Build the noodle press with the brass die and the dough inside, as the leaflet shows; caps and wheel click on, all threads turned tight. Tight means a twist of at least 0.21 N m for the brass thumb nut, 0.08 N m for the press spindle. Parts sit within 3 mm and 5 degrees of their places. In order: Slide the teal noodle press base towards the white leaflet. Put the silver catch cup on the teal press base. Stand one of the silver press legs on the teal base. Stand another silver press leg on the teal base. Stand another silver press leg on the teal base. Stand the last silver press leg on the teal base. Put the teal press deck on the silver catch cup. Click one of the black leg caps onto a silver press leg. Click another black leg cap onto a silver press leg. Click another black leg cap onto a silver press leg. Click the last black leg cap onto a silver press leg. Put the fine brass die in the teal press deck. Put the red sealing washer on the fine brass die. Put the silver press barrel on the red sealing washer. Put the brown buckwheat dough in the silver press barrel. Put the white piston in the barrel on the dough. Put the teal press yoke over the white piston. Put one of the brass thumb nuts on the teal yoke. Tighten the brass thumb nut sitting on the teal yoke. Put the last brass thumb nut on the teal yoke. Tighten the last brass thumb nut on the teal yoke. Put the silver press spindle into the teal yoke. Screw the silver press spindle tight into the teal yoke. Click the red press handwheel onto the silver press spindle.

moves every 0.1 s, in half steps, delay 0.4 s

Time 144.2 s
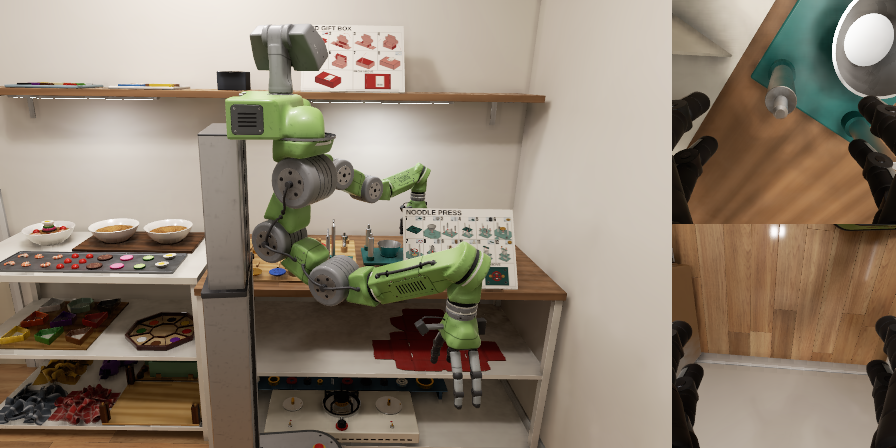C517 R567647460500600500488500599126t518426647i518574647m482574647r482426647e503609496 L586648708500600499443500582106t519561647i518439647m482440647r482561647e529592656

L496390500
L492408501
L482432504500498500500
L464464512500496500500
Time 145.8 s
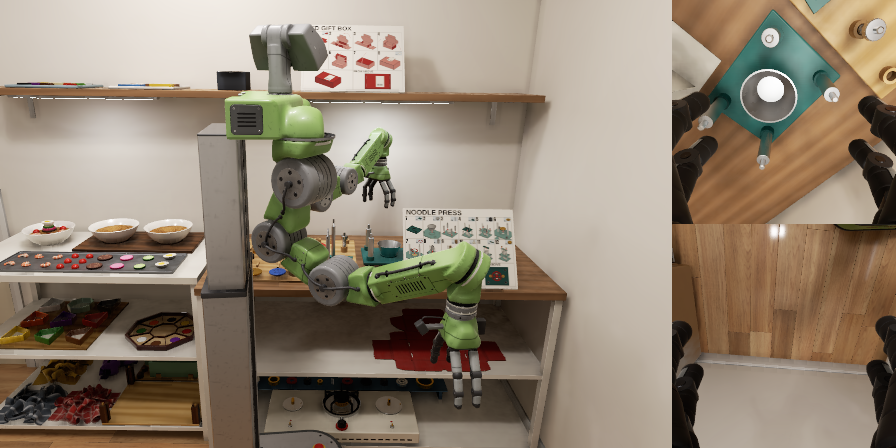C517 R567647460500600500488500599126t518426647i518574647m482574647r482426647e503609496 L542621716501600500433501574106t519561647i518439647m482440647r482561647e504587655

L408530440499492503500
Re500502500 L416530435498492501500e449510420
L426530437498492501500e457514423
L446534447
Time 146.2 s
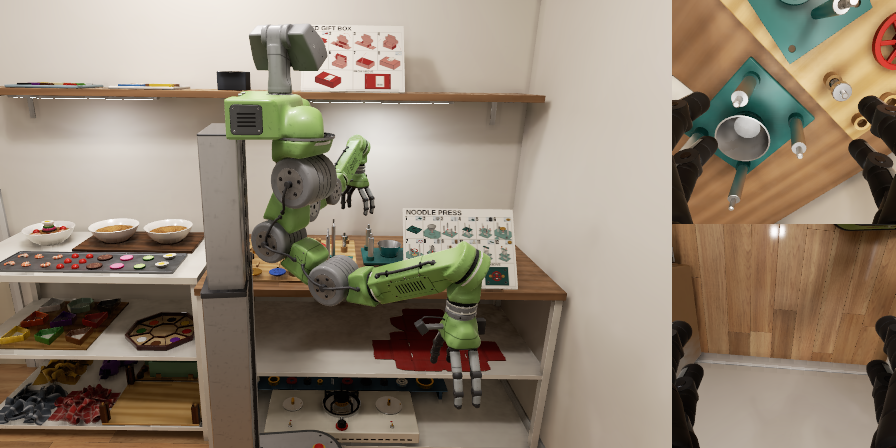C517 R566647460500600500488500599126t518426647i518574647m482574647r482426647e503609496 L521628708501600501429500570106t519561647i518439647m482440647r482561647e491593642

L463546462499496503500
L475566474
L477592477498498501500
L479606479e486558464
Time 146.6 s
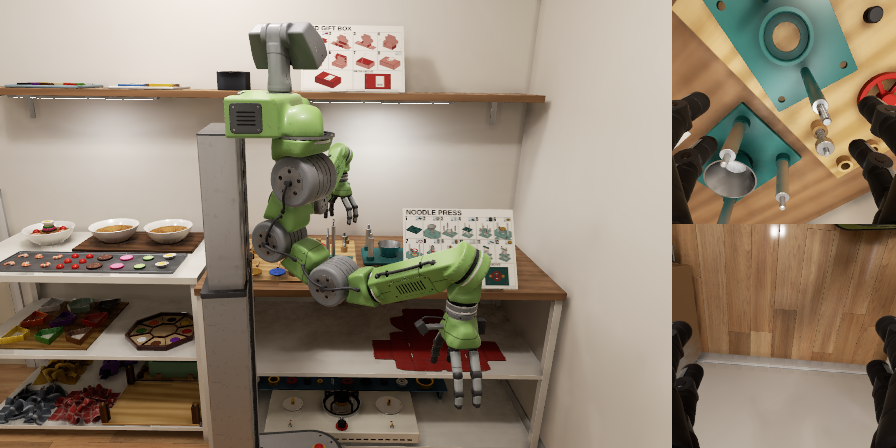C517 R566647459500600500488500599126t518426647i518574647m482574647r482426647e504609496 L506634695501600500425500566106t519561647i518439647m482440647r482561647e482598627

L483606481500498500500
L489588485
L492564492
L497536497
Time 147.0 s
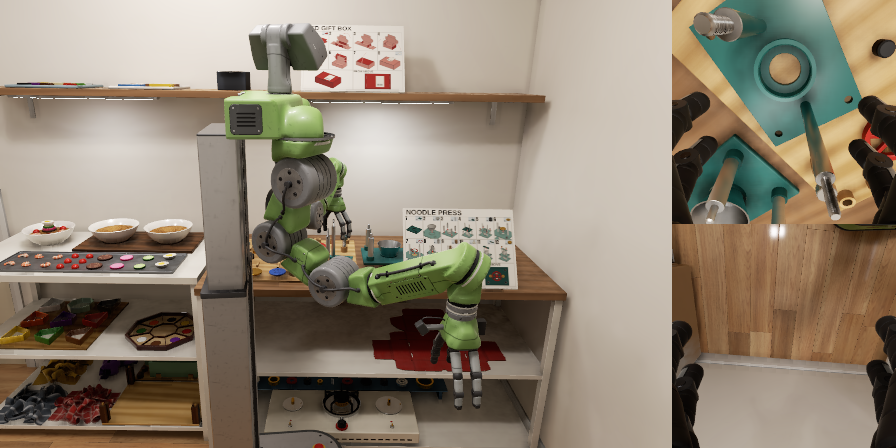C517 R567647460500600500488500599126t518426647i518574647m482574647r482426647e504609496 L501652690500600500424500565106t519561647i518439647m482440647r482561647e479610620

hold
hold
hold
L496518500t500496500i500502500m500503500r500498500
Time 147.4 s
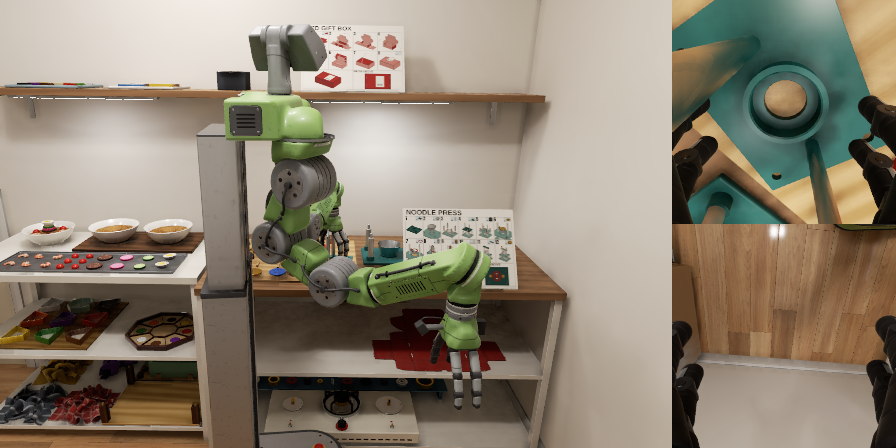C517 R566647460500600500488500599126t518426647i518574647m482574647r482426647e504609496 L500666688500600500424500565106t519561647i518439647m482440647r482561647e478616616

L496536500t500491500i500507500m500508500r500492500
L497544499t500488500i500511500m500512500r500489500
L498538501i500511500m500512500r500489500
L497524499t500494500i500511500m500512500r500489500
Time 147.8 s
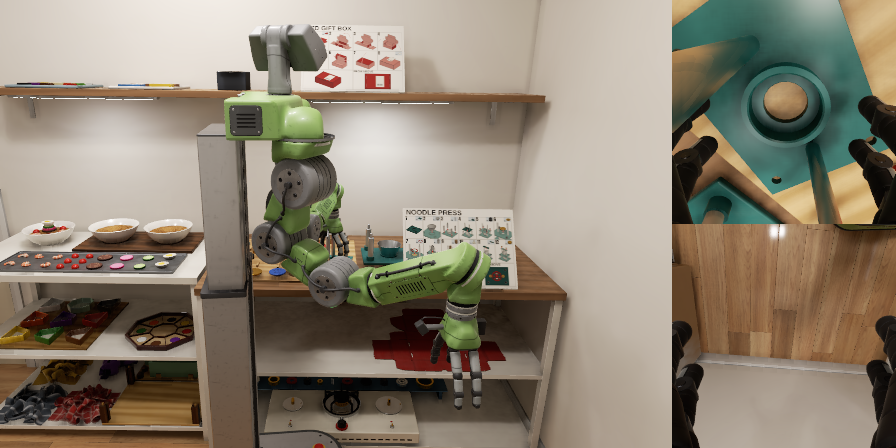C517 R567647460500600500488500599126t518426647i518574647m482574647r482426647e504609496 L500667689500600500424500565105t519560647i518439647m482440647r482560647e477617616

L497508499t500497500i500511500m500512500r500489500
Lt500496500i500511500m500512500r500488500
Lt500494500i500512500m500505500r500489500
Lt500492500i500505500m500499500r500501500
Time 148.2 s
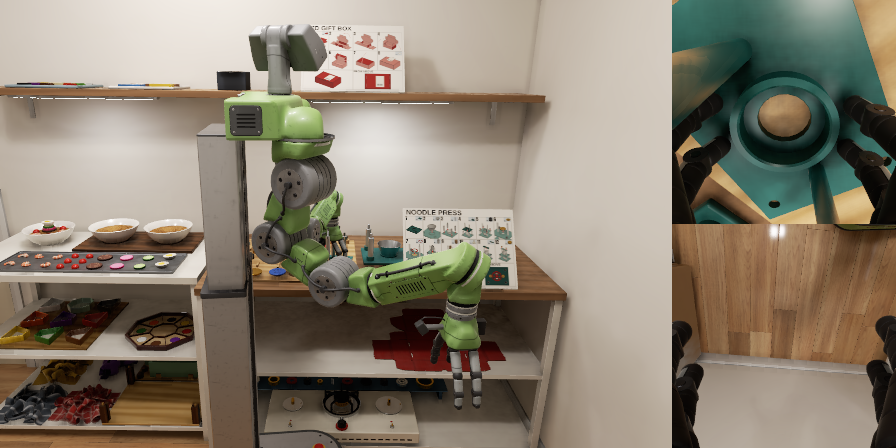C517 R567647460500600500488500599126t518426647i518574647m482574647r482426647e504609496 L499675689500600500424500565082t519549647i518451647m482453647r482549647e477620615

Lt500492500i500499500
Lt500494499i500511499m500512499r500489499
L499498498t500478495i500536490m500537490r500463491
L500476500t500463488i500556476m500556476r500445478
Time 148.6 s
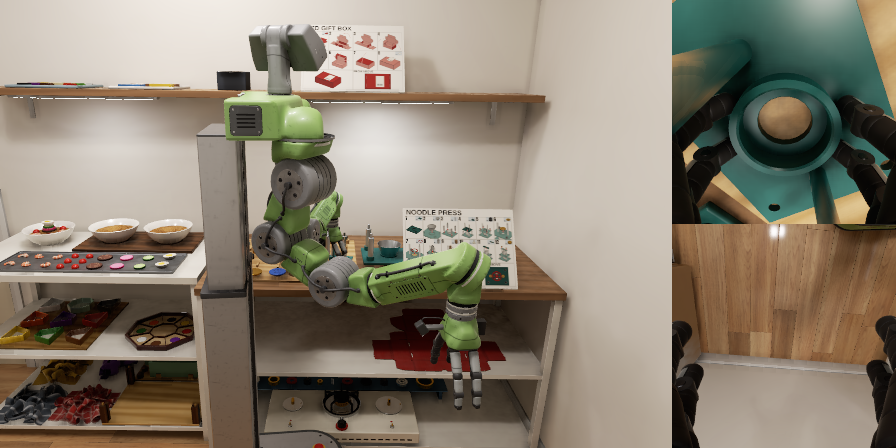C517 R567647459500600500488500599126t518426647i518574647m482574647r482426647e504609496 L499675688500600500424500565069t519544647i518458647m482459647r482543647e477620615

L502448504500502500500t500458485i500559471m500560471r500440473
L512418517502510499500i500558472m500558472
L525396526502520499500
L535386535502526499500
L542386536502530499500
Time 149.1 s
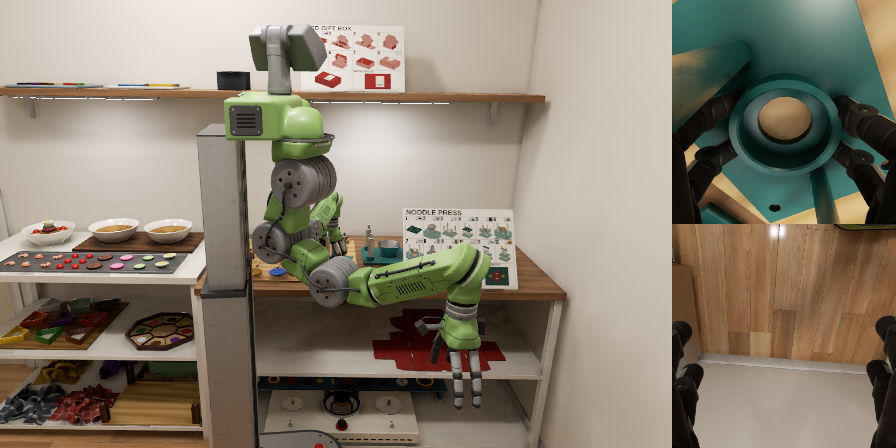C517 R567647460500600500488500599126t518426647i518574647m482574647r482426647e504609496 L499674688500600499424500565063t520541646i518461646m482461646r482542647e477619616

L544398535502530499500
L542412531502530499500
L545438528502532499500
L550464528502534499500
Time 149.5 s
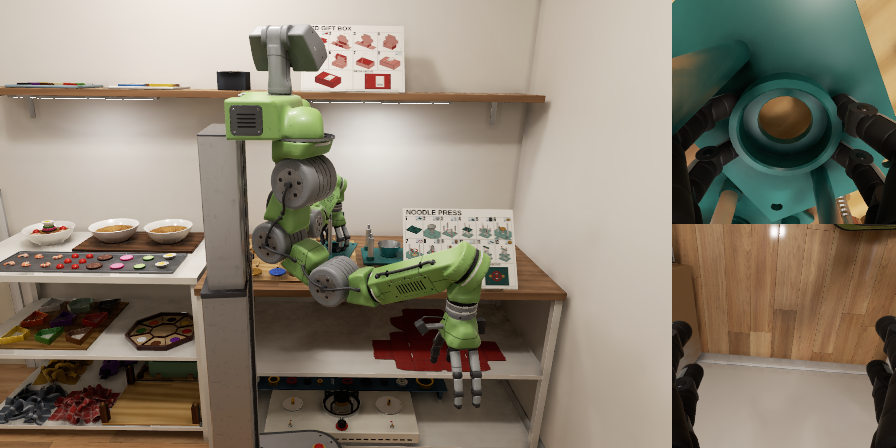C517 R566647460500600500488500599126t518426647i518574647m482574647r482426647e504609496 L505655694500600499434500575063t520540646i518461646m482461646r482541647e481609625

L553482527499536498500
L558488527500538500500
L559490524502538499500
L563490522504538498500
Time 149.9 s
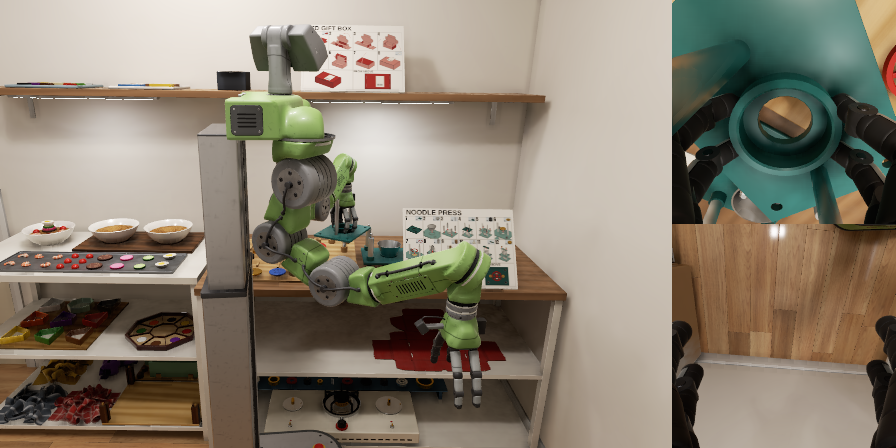C517 R567647460500600500488500599126t518426647i518574647m482574647r482426647e504609496 L513642700500600500450500587063t520540646i518461646m482461646r482541647e485601632

L560488521504538498500
L562488521501538497500
L561488519501538497500
L562490521502538499500
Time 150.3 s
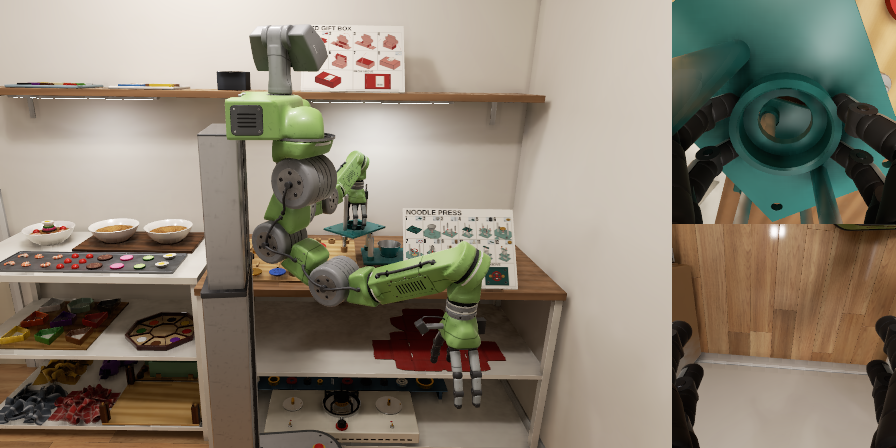C517 R567647460500600500488500599126t518426647i518574647m482574647r482426647e504609496 L527641707499600499478501598063t520540646i518461646m482461646r482541647e494597641

L562490521502538499500
L562488521504538498500e540470530
L562488521503538497500e539468529
L560488521501536497500t498459486i501558472m501557472r501441473
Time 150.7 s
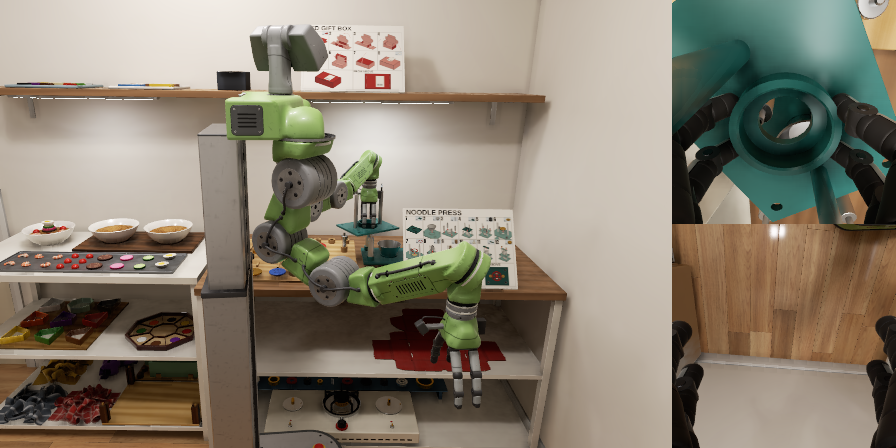C517 R567647460500600500488500599126t518426647i518574647m482574647r482426647e504609496 L539641711499600499503501600063t520540646i518461646m482461646r482541647e499595647

L554492522501534497500i501558472m501557472r501441473
L546494519503530497500i501558472m501558472r501441473
L526496510504518498500i501558472m501558472r501441473
Li501558472m501558472r501441473
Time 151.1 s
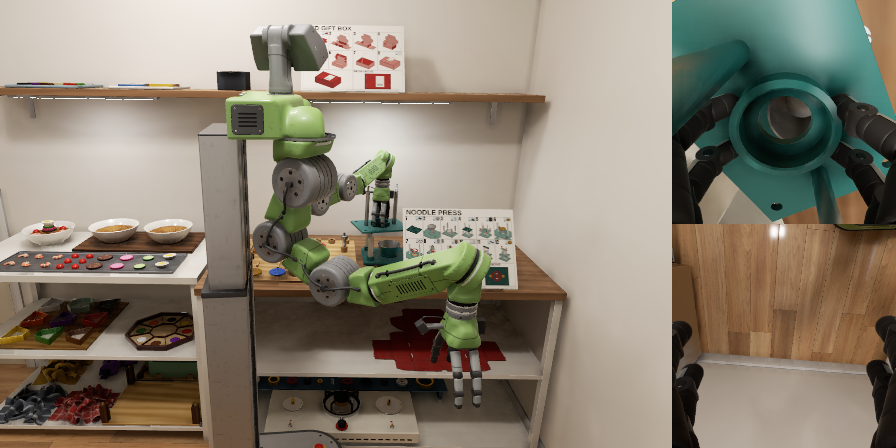C517 R567647460500600500488500599126t518426647i518574647m482574647r482426647e504609496 L554641716499600499534501594063t520540646i518461646m482461646r482541647e510587655

Li501558472m501558472r501441473
Li501558472m501558472r501441473
Li502558472m502558472r502441473
Li502558472m502558472r502441473
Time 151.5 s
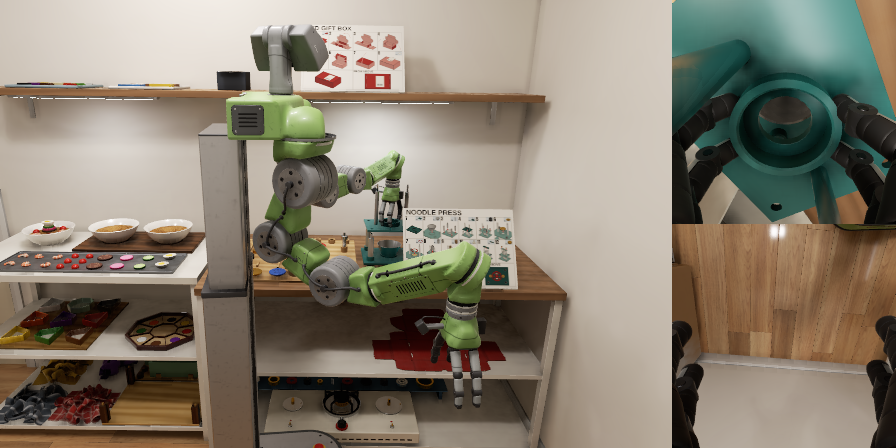C517 R567647460500600500488500599126t518426647i518574647m482574647r482426647e503609496 L562642720499600499549501587063t520540646i518461646m482461646r482541647e515584658

L497490497499500498500i502558472m502558472r502441473
L494492496500502496500i502558472m502558472r502441473
L494496496501504497500i502558472m502558472r502441473
L494500496i502558472m502558472r502441473
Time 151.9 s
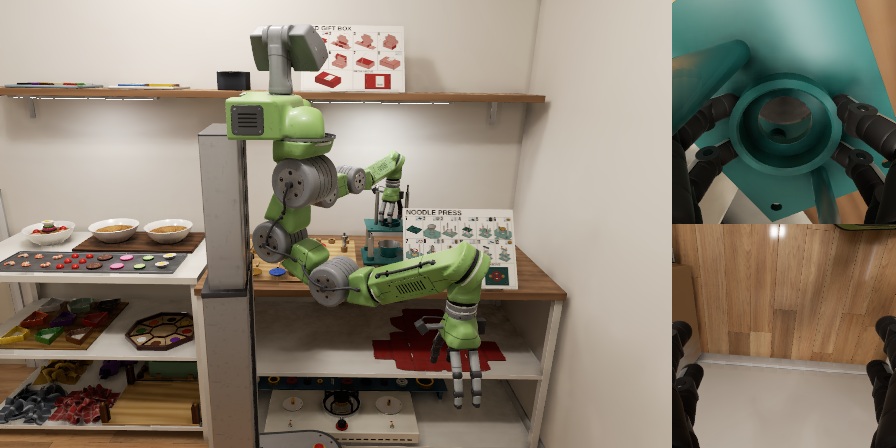C517 R566647460500600500488500599126t518426647i518574647m482574647r482426647e503609496 L562642720500600500549500587063t520540646i518461646m482461646r482541647e515585658

L497502497i502558472m502558472r502441473
L498506496i502558472m502558472r502441473
L498512496i502558472m502558472r502441473
L498518496i502558472m502558472r502441473
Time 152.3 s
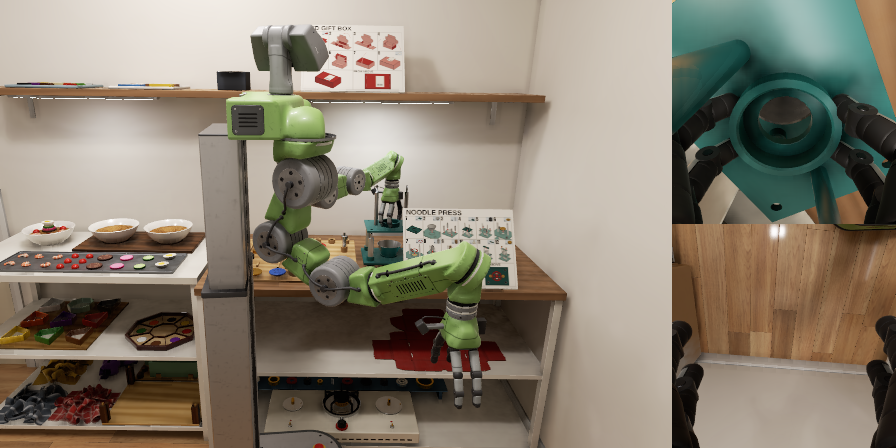C517 R567647460500600500488500599126t518426647i518574647m482574647r482426647e503609496 L561643720501600500550500586063t520540646i518461646m482461646r482541647e514586658

L497516497i502558472m502558472r502441473
Li502558472m502558472r502441473
Li502558472m502557472r502442473
Li502558472m502557472r502442473
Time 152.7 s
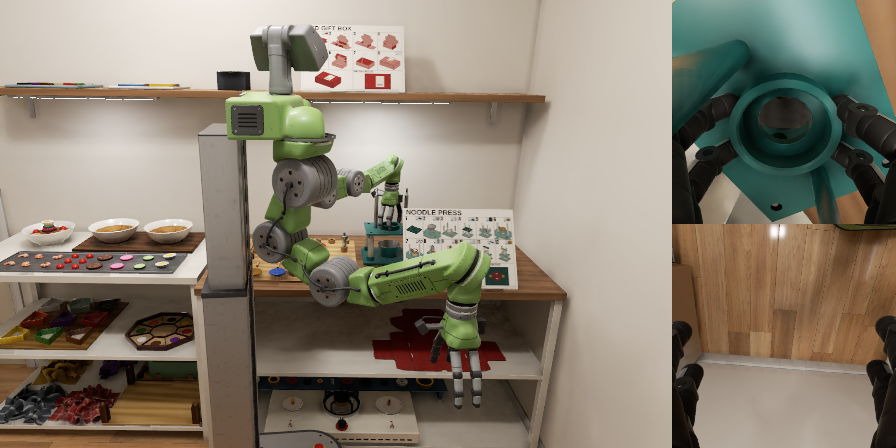C517 R567647460500600500488500599126t518426647i518574647m482574647r482426647e504609496 L561647720501600500551500586063t520540646i518461646m482461646r482541647e514588658

L498492496i502558472m502558471r502442472
L498498496t499478495i501533491m501533491r501467492
Lt500501500i500501500m500501500r500500501
Li500499500m500499500r500501500
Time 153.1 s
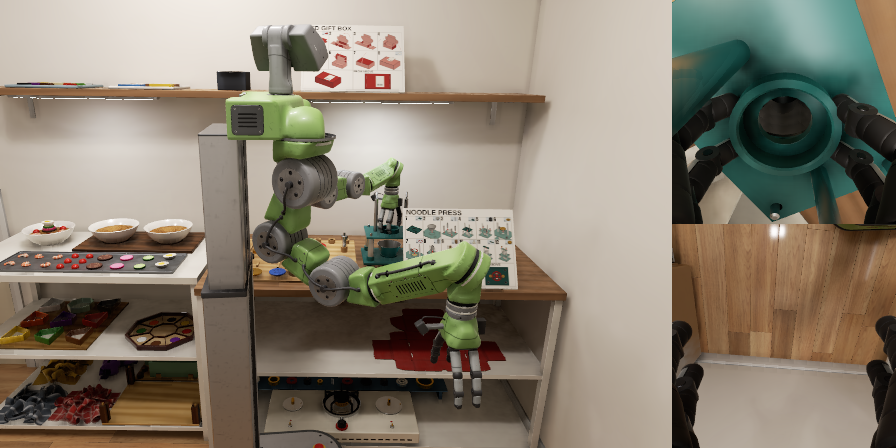C517 R567647460500600500488500599126t518426647i518574647m482574647r482426647e503609496 L561650720501600500551500586063t520540646i518461646m482461646r482541647e514589658

Lt500501500i500499500m500499500r500501500
Lt500501500i500499500m500499500r500501500
Lt500502500i500498500m500498500r500501500
Lt499507500i500492500m500492500r500507500
Lt499508500i500491500m500491500r500508499
Lt499505500i500494500m500494500r500505499
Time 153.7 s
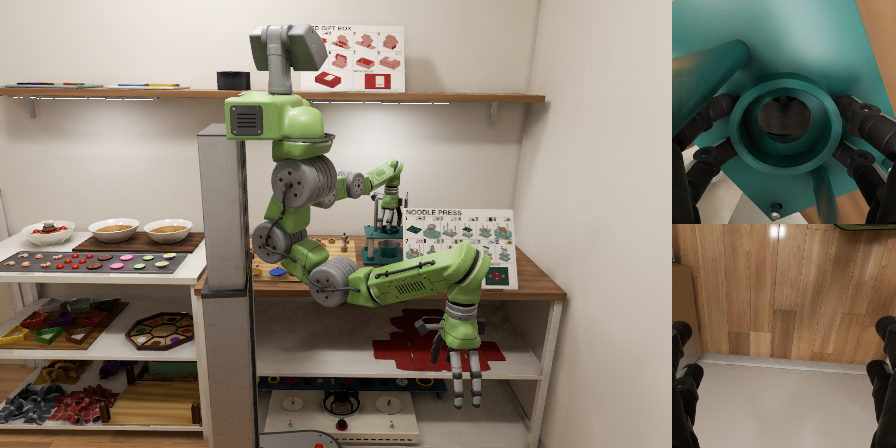C517 R567647460500600500488500599126t518426647i518574647m482574647r482426647e504609496 L561650720501600500551499586069t520543646i518458646m482458646r482545647e514589658

Lt499501500i500498500m500498500r500500499
Lr500498500
hold
L497492499
L497478499i500501500
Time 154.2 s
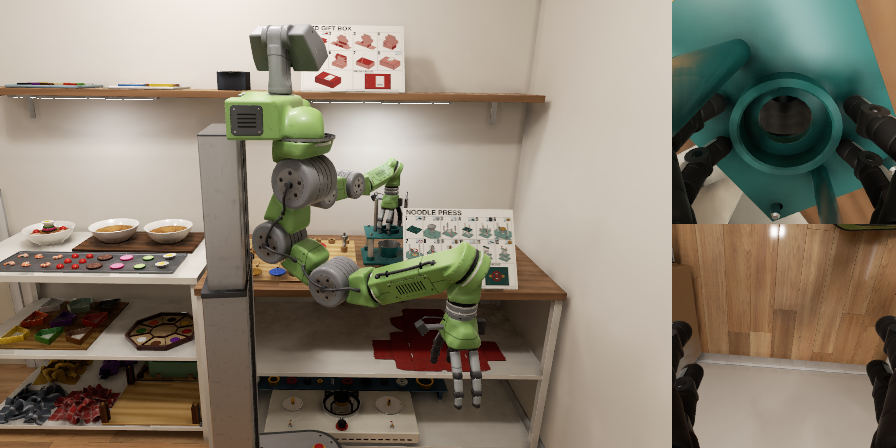C517 R567647460500600500488500599126t518426647i518574647m482574647r482426647e504609496 L561650720501600500551499586083t518550646i518450646m482450647r482550646e514589658

L497466499
L498464496
L498472496
hold
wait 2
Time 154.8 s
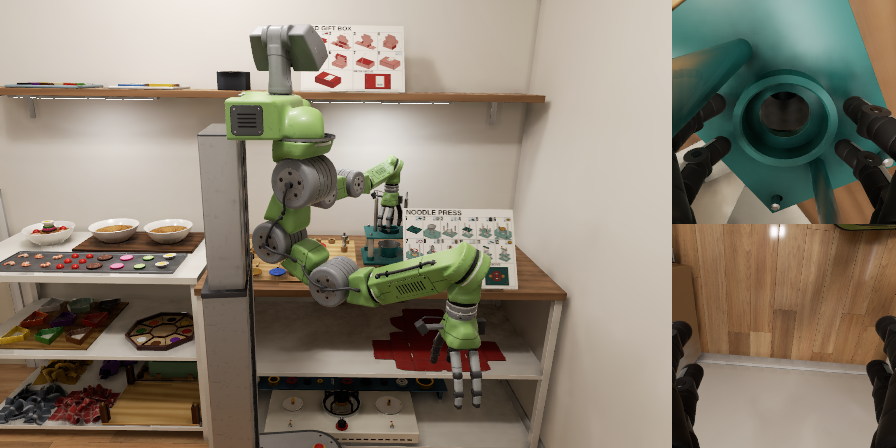C517 R567647460500600500488500599126t518426647i518574647m482574647r482426647e504609496 L561645720501600500551499586083t518550646i518451646m482450647r482549646e514587658

L497498499
L497494499t500497500i500503500m500503500r500497500
L497472499t500492500i500509500m500508500r500491500
L497444499t500488500i500512500m500512500r500488500
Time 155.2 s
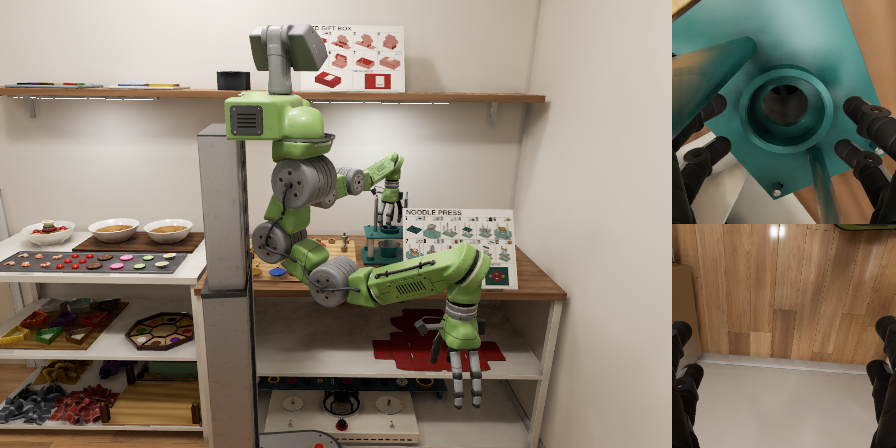C517 R567647460500600500488500599126t518426647i518574647m482574647r482426647e504609496 L561643720501600500551499586082t518550646i518451646m482450647r482549646e514586658

L499414498i500511500m500512500r500489500
L497400497t500496500i500505500m500505500r500495500
L487404499t500496500i500504500m500504500r500496500
L472420501t500492499i500512498m500512498r500488498e492460506
L455442503498498501500t500498500i500502500m500502500r500498500
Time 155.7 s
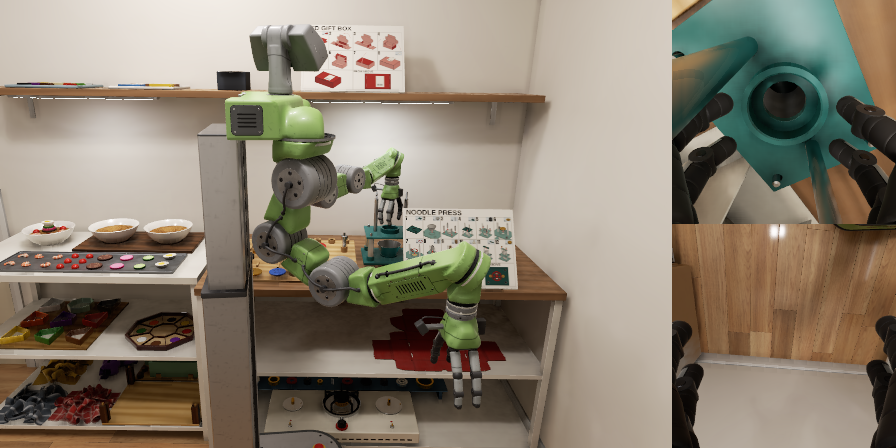C517 R567647460500600500488500599126t518426647i518574647m482574647r482426647e504609496 L561638720501600500551499586069t518543646i518458646m482457647r482542646e514583658

L439466505t500493500i500510499m500510499r500490499
L427496504498498501500t500502501i500495501m500496501r500505501
L420520503500498500500r500504501
L415542501501496502500
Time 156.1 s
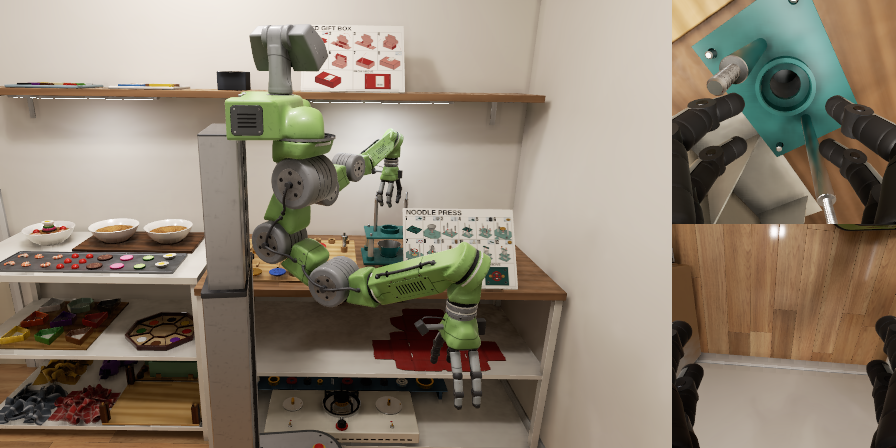C517 R567647460500600500488500599126t518426647i518574647m482574647r482426647e504609496 L558617720501600500551499586049t518533646i518468646m482468646r482532646e512572659

L410554499
L407560493499498503500i500499500
L407562489498496501500
L408562486
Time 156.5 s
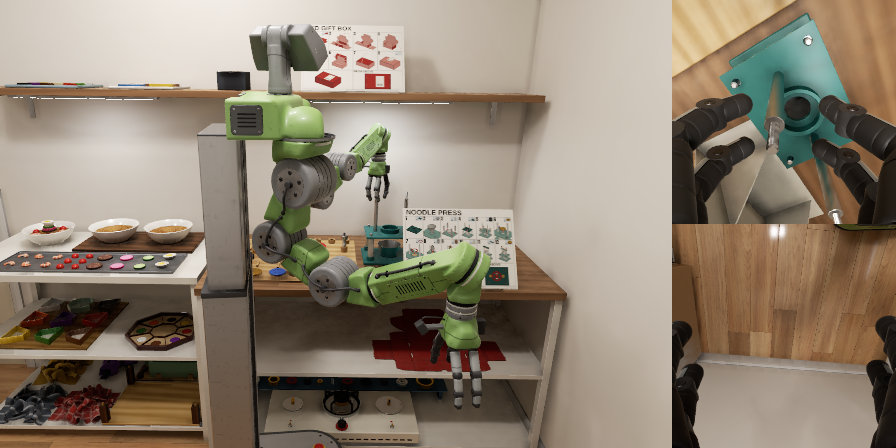C517 R566647460500600500488500599126t518426647i518574647m482574647r482426647e504609496 L542618721502600500549499587051t518534647i518467646m482467647r482533647e503576656

L408562484501496502500
L408560480
L410560475501496502500
L413560471
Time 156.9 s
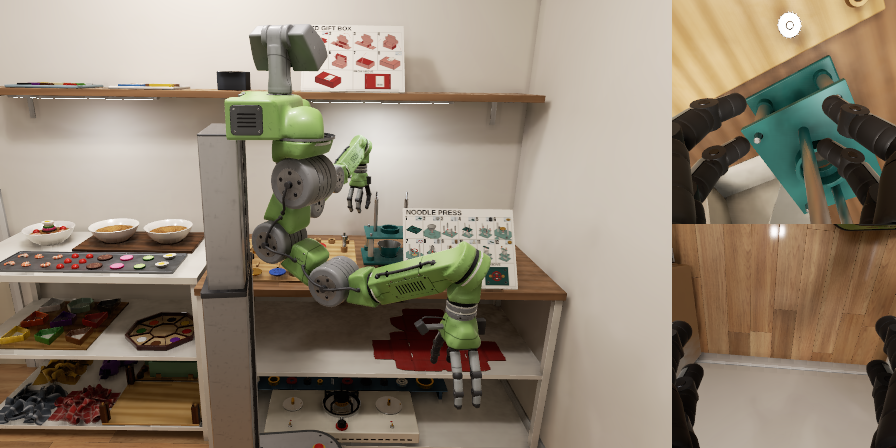C517 R567647460500600500488500599126t518426647i518574647m482574647r482426647e504609496 L526629720501600500547500588053t518535647i518465647m482466647r482535647e495584652

L414562468498498501500
Re500498500 L415562466498498501500e468544457
L413562462501496502500
L416560459501496502500
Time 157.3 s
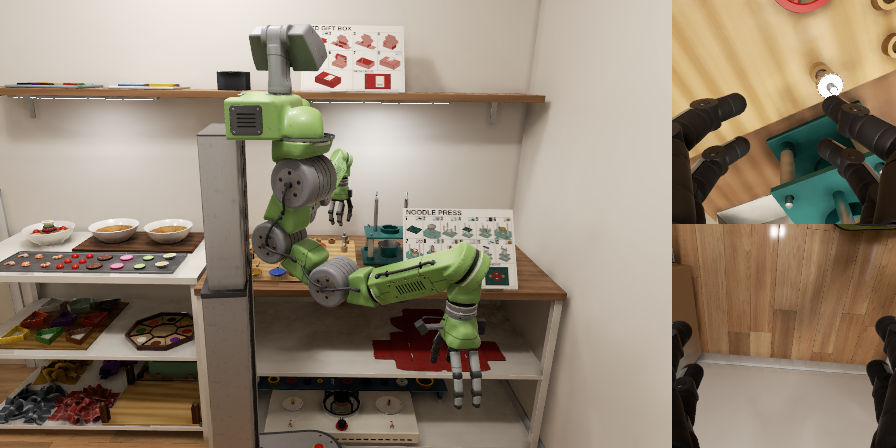C517 R566647460500600500488500599126t518426647i518574647m482574647r482426647e504609496 L505644716501600501545499589053t518535647i518465647m482466647r482535647e483596641

L422558458
L435550463498498501500
L452536471
L473520484
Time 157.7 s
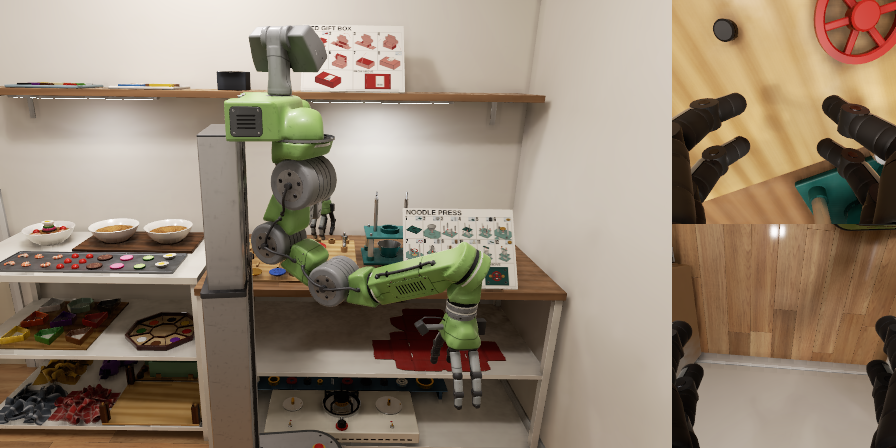C517 R566647460500600500488500599126t518426647i518574647m482574647r482426647e504609496 L487657709500600501543499590053t518535647i518465647m482466647r482535647e477605631

hold
hold
hold
hold
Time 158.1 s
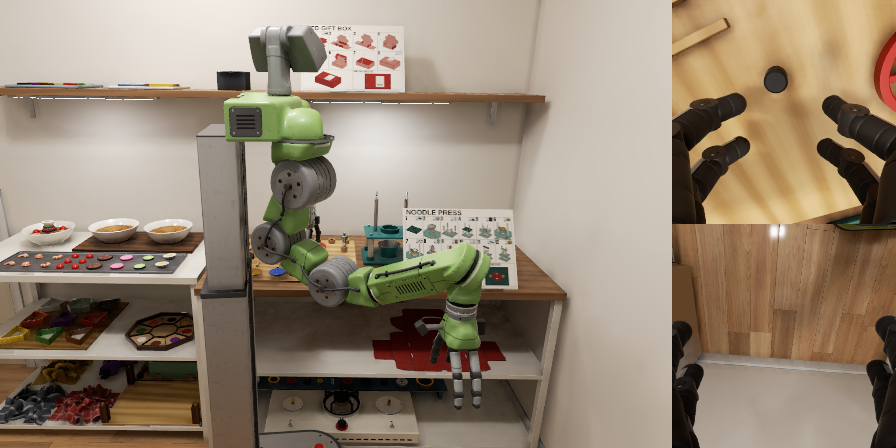C517 R566647460500600500488500599126t518426647i518574647m482574647r482426647e504609496 L476666702500600500542500591053t518535647i518465647m482466647r482535647e474608625

hold
L500500500
hold
hold
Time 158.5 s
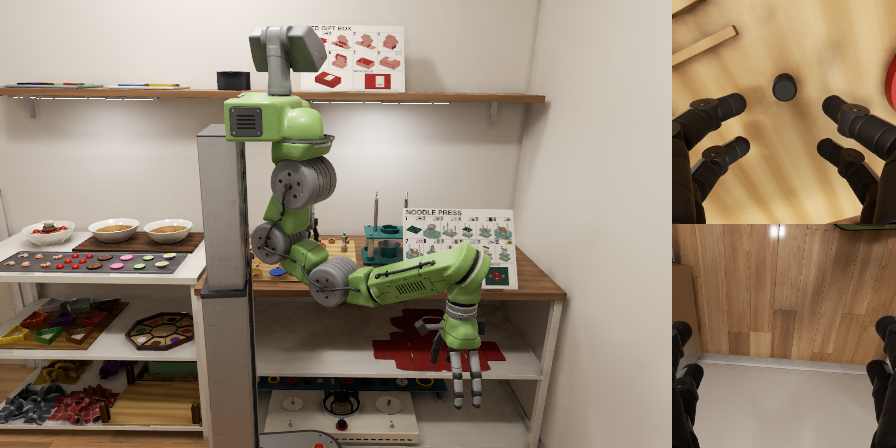C517 R566647460500600500488500599126t518426647i518574647m482574647r482426647e504609496 L475667702500600500542500591053t518535647i518465647m482466647r482535647e474609625

hold
L497520499t500494500i500506500m500506500r500494500
L497538499t500488500i500511500m500511500r500489500
L497546499t500487500i500512500m500512500r500488500
L498540501502498499500t500487500i500512500m500512500r500487500
L499524498t500487500i500512500m500512500r500487500
L499508498t500494500i500511500m500511500r500489500
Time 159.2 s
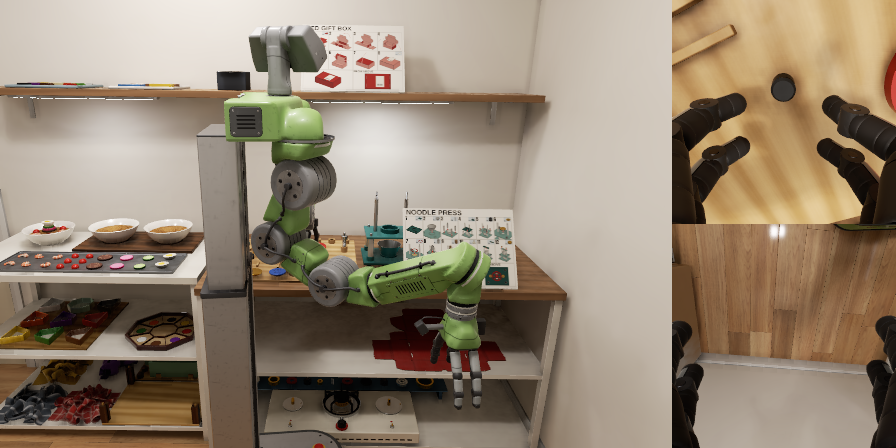C517 R566647460500600500488500599126t518426647i518574647m482574647r482426647e504609496 L475670701500600500542501591048t518532647i518467647m482468647r482533647e474610625

Lt500495500i500505500m500506500r500494500
Lt500497499m500502499r500498499
Lt500483493i500520491m500518491r500481491
L500496500t500473485i500536479m500532480r500467479
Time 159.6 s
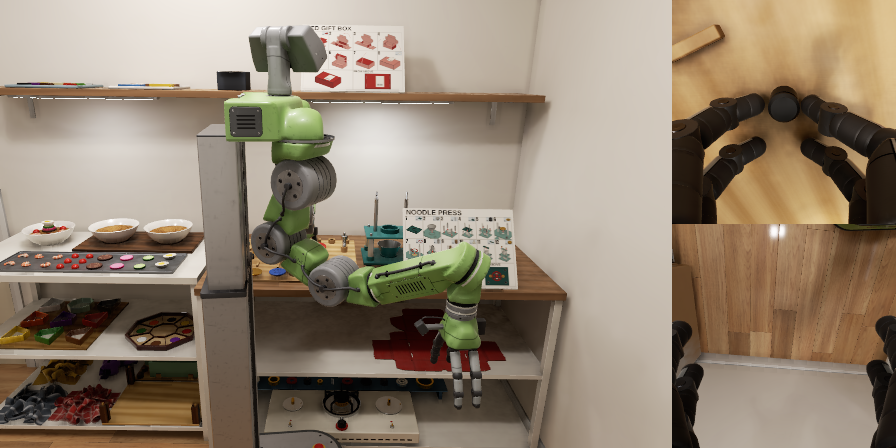C517 R566647460500600500488500599126t518426647i518574647m482574647r482426647e504609496 L474677702500600500541500591021t518517647i518480647m482480647r482520647e474613625

L500474500t500473485i500537478m500530481
L505448502t500476488i500534482m500522488r500478487
L522430510500498500500t500478490i500532484m500520490r500480490
L544426520500496500500t500479490i500531484m500519490r500481490
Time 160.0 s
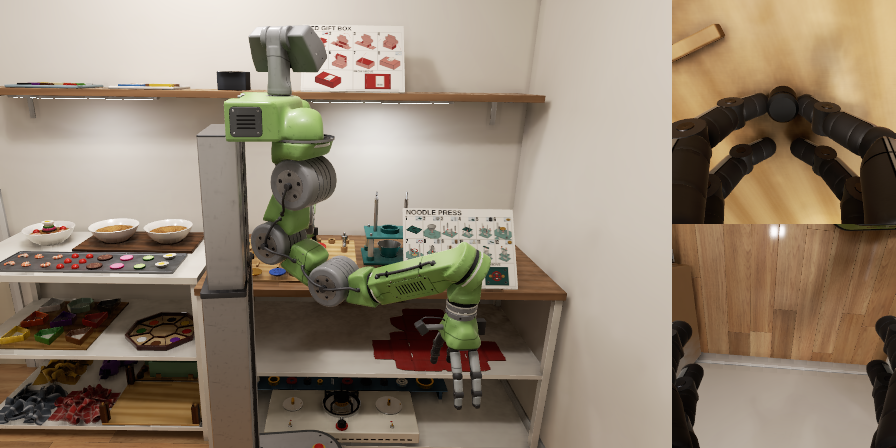C517 R566647460500600500488500599126t518426647i518574647m482574647r482426647e504609496 L475677702500600500541500591015t518514647i518483647m482493643r482506643e474613624

L562422527500494500500i500530485m500518490r500482490
L573422531500492500500t500481491i500528487m500516492r500484491
L577420531499492498500t500482492i500526488m500514493r500486493
L577420531499492498500t500483493i500524489m500512494r500487494
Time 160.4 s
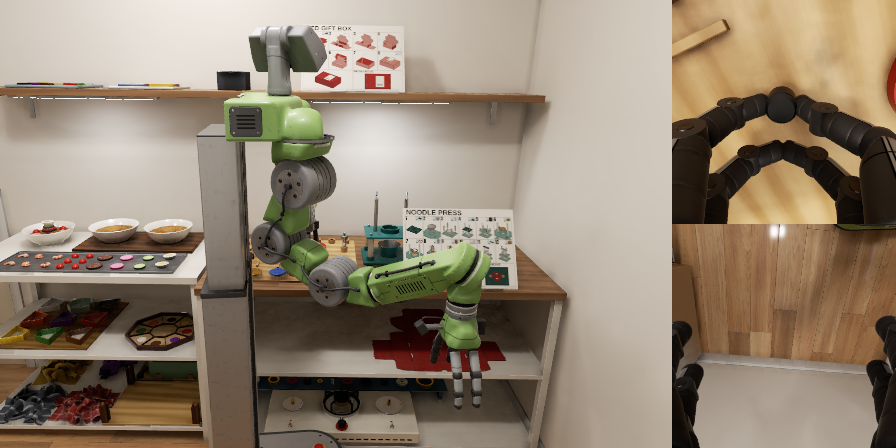C517 R566647460500600500488500599126t518426647i518574647m482574647r482426647e504609496 L477668702500600501541499591014t518513646i518483647m482495642r482505643e475610625

L577418531499494498500t500484493i500523490r500488494
L578418529500494500500t500485493i500522490m500511495r500489494
L578418527500492500500t500485494i500521491m500509496r500490495
L579418524499492498500t500486494i500520492m500508496r500491496
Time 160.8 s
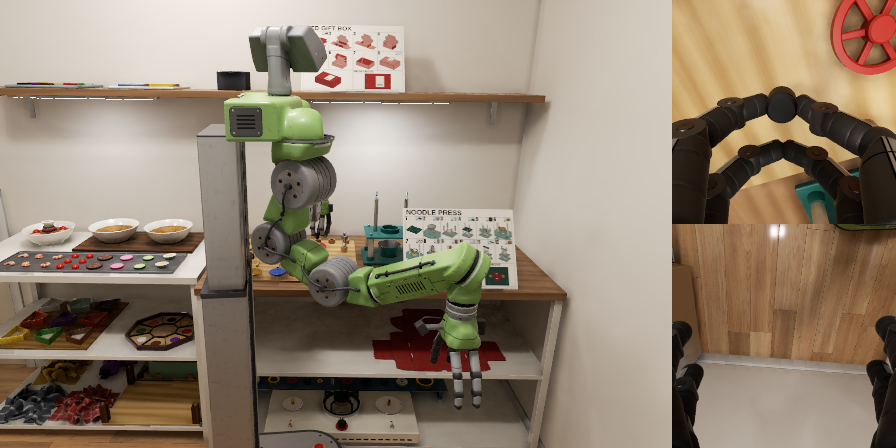C517 R567647460500600500488500599126t518426647i518574647m482574647r482426647e504609496 L493650709500600501535500594014t518513647i518483647m482494643r482505643e480600636

L580420521499492498500i500519492r500492496
L579420520502492499500t500487495i500518493m500507497
L580418517502492499500r500493497
L580418512502492499500
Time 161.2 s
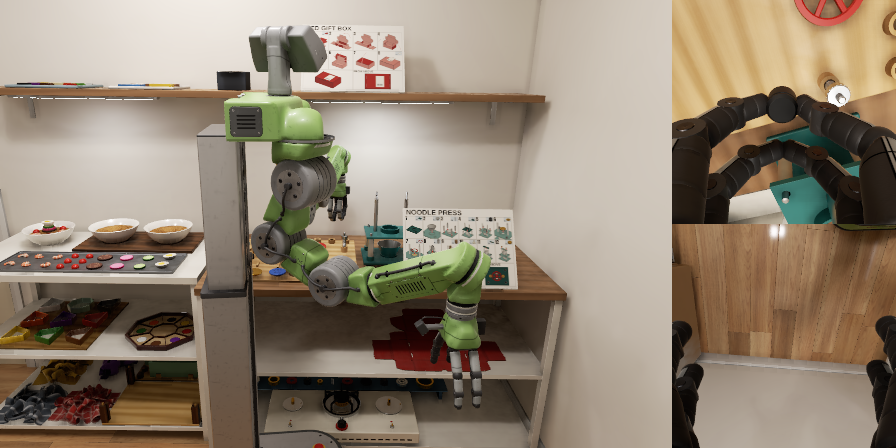C517 R567647460500600500488500599126t518426647i518574647m482574647r482426647e504609496 L510633716499600500530500595014t518513647i518483647m482494643r482505643e488589646

L580422508499492498500t500488495i500517493m500506497
L583428505499492498500r500494497
L588446500502492499500i500516494m500505498
L594466495502490499500r500495497
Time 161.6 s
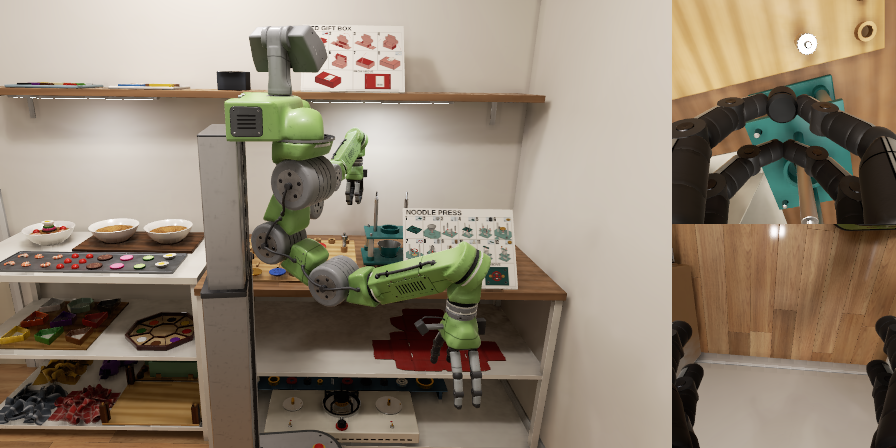C517 R567647460500600500488500599126t518426647i518574647m482574647r482426647e504609496 L525618720499600500525500597015t518514647i518483647m482494643r482505644e495579653

L601484486501490497500
L608494478501490497500
L610500466502490499500
L607502459502490499500e560490488
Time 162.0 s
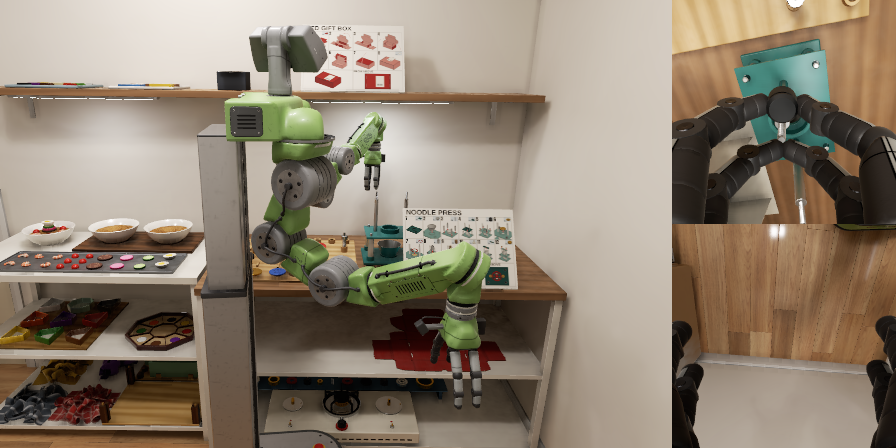C517 R566647460500600500488500599126t518426647i518574647m482574647r482426647e504609496 L546604721499600500519501598015t518514647i518483647m482494644r482506644e509566660

L595514453501490497500i500517493m500506497r500493497
L582526453501492497500
L563546459501494497500
L544560467501496497500
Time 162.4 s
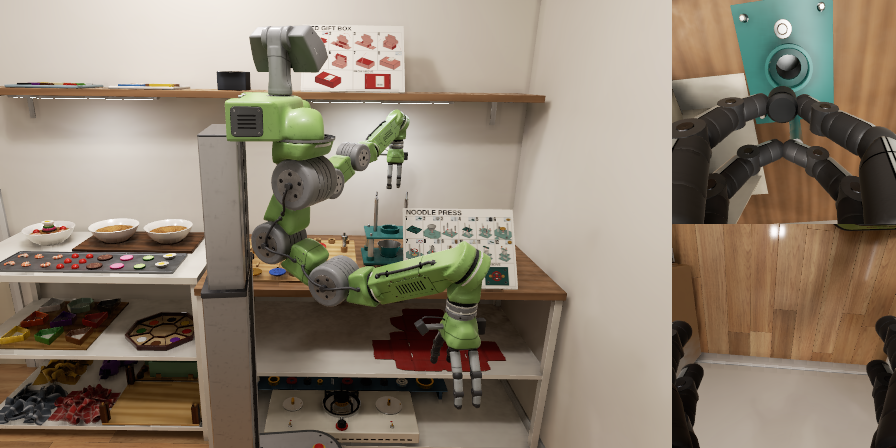C517 R567647460500600500488500599126t518426647i518574647m482574647r482426647e503609496 L566603717499600499512501599015t518514647i518483647m482494644r482506643e520565661

L524584480
L512602488
L504610494
L500610496502498499500
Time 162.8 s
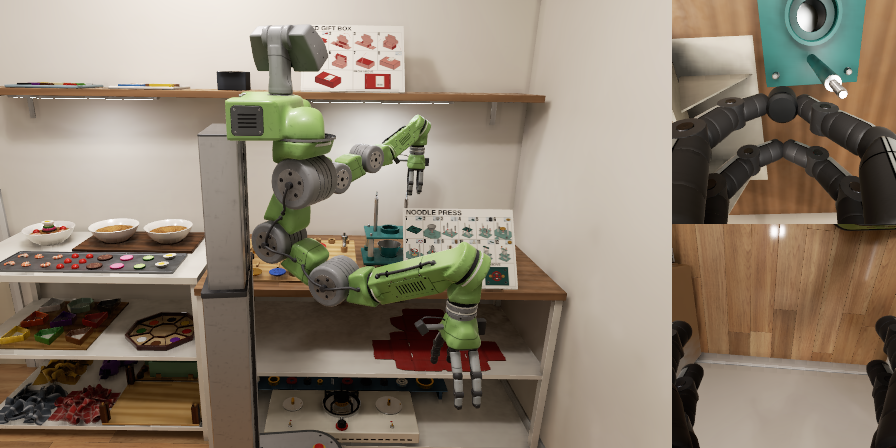C517 R567647460500600500488500599126t518426647i518574647m482574647r482426647e503609496 L585610707499600500506500600015t518514647i518483647m482494643r482506643e531569657

L498592496
L498570496
L499534498
L497510499
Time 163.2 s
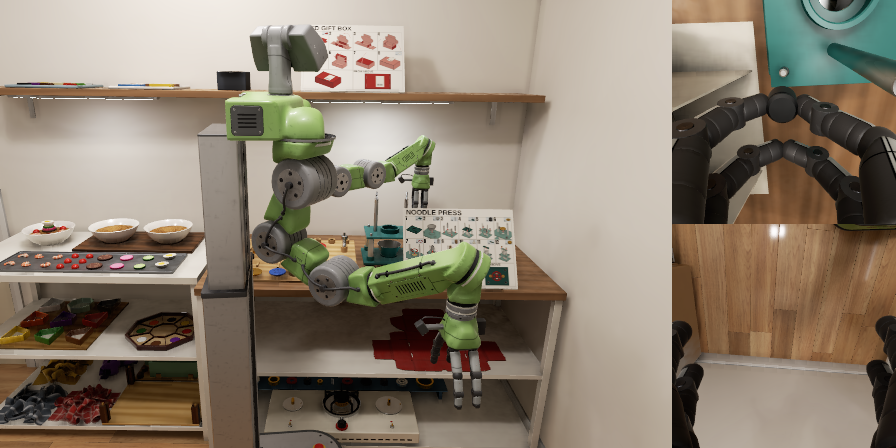C517 R567647460500600500488500599126t518426647i518574647m482574647r482426647e503609496 L588628705499600499505501600015t518514647i518483647m482494643r482506643e531581655

hold
hold
hold
hold
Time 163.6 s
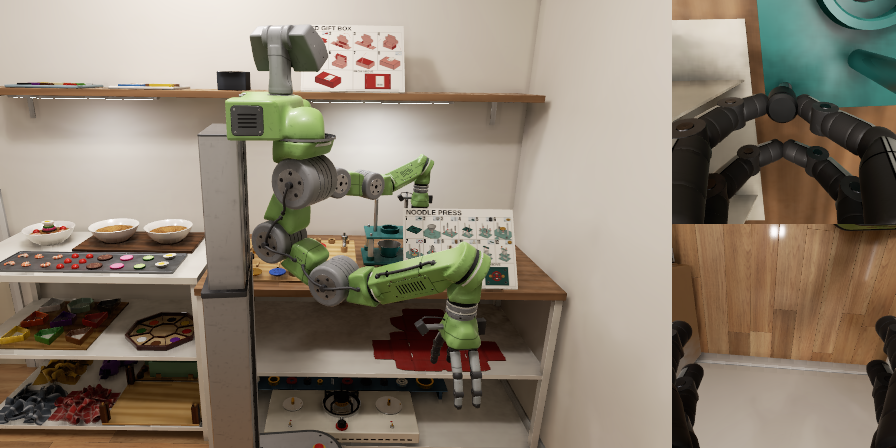C517 R567647460500600500488500599126t518426647i518574647m482574647r482426647e503609496 L588644705499600500504500600015t518514647i518483647m482494643r482506643e530588654

L498496496
hold
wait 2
L496500500
L494504501
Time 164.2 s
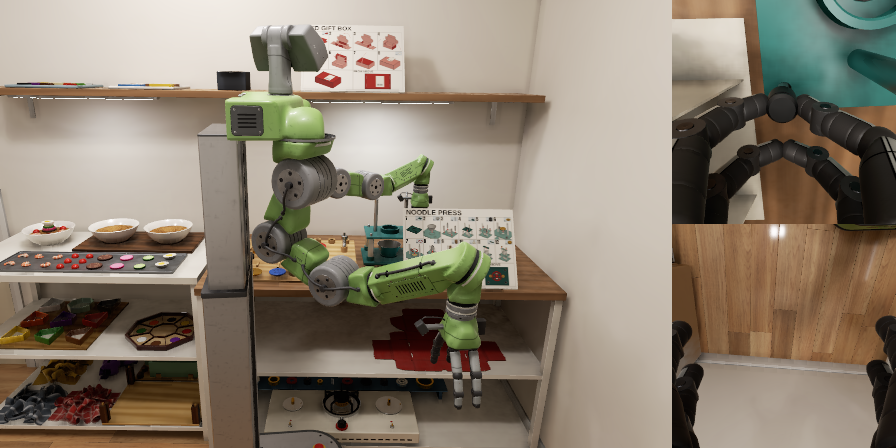C517 R567647460500600500488500599126t518426647i518574647m482574647r482426647e503609496 L588644705500600500504500600015t518514647i518483647m482494643r482506643e530589654

L494508501
L496512500
L497514499
L497518497
L498524496
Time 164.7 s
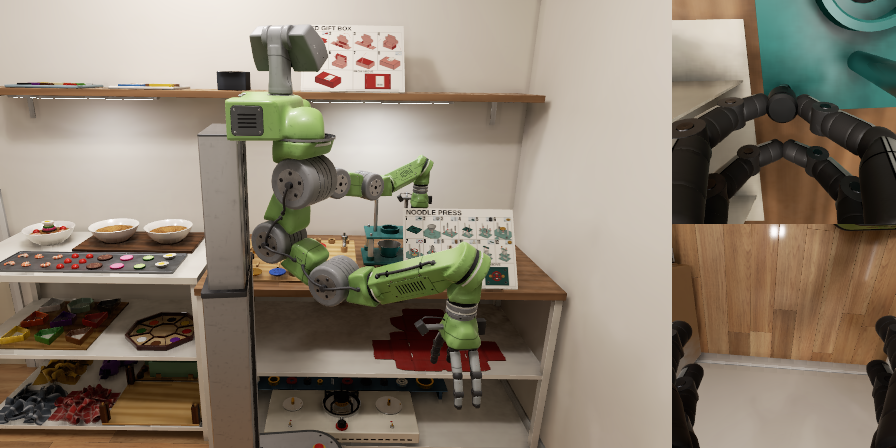C517 R567647460500600500488500599126t518426647i518574647m482574647r482426647e503609496 L587645705500600500504500600015t518514647i518483647m482494643r482506643e530589654

L499530498
L497530499
L497538497t500487494i500521492m500509495r500490495
L497538497t500484493i500526490m500514493r500486493
